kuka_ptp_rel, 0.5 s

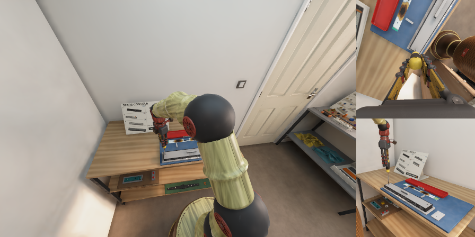R joints -7 6 26 96 0 53 -102, 558 69 226, 0 0 -100, -94 -33 1, 30. Torso joints 252. Camera 55 161 900, 68 -28 -67, -38 -93 0

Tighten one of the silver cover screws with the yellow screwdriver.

PTP_REL {A1 0.25, A2 -0.13, A3 0.03, A4 0.15, A5 -0.05, A6 0.29, A7 -43.80}
GRIP(0.0)
